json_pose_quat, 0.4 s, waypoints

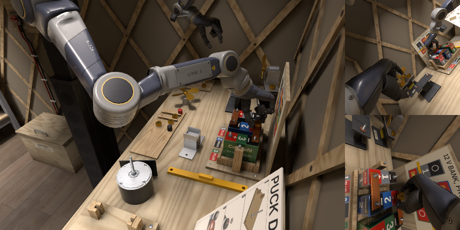R 589 3 133, 23 -19 -95, 66 75 1, 16, tips 14 25 124, 15 69 125, 6 43 74, -10 40 65, -22 40 59. L 364 347 260, 48 -21 -85, -78 35 -52, 31, tips 15 -15 125, 15 -78 125, 6 -43 74, -10 -41 66, -22 -39 59. Base. Camera 579 -625 574, -34 75 -57, 92 38 -5
{"right": {"position": [0.589, 0.003, 0.133], "rotation": [0.144, 0.351, 0.924, -0.048], "gripper": 0.016, "thumb": [0.014, 0.025, 0.124], "index": [0.015, 0.069, 0.125], "middle": [0.006, 0.043, 0.074], "ring": [-0.010, 0.040, 0.065], "little": [-0.022, 0.040, 0.059]}, "left": {"position": [0.364, 0.347, 0.260], "rotation": [0.148, -0.525, 0.807, -0.227], "gripper": 0.031, "thumb": [0.015, -0.015, 0.125], "index": [0.015, -0.078, 0.125], "middle": [0.006, -0.043, 0.074], "ring": [-0.010, -0.041, 0.066], "little": [-0.022, -0.039, 0.059]}, "base": [0.000, 0.000, 0.000]}

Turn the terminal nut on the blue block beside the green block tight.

{"right": {"position": [0.590, 0.000, 0.133], "rotation": [0.155, 0.077, 0.985, -0.013], "gripper": 0.015, "thumb": [0.015, 0.025, 0.124], "index": [0.015, 0.068, 0.125], "middle": [0.006, 0.044, 0.074], "little": [-0.021, 0.039, 0.060]}, "left": {"position": [0.364, 0.346, 0.260], "rotation": [0.149, -0.525, 0.807, -0.227], "gripper": 0.030, "middle": [0.006, -0.044, 0.074], "ring": [-0.010, -0.041, 0.065], "little": [-0.021, -0.039, 0.059]}}
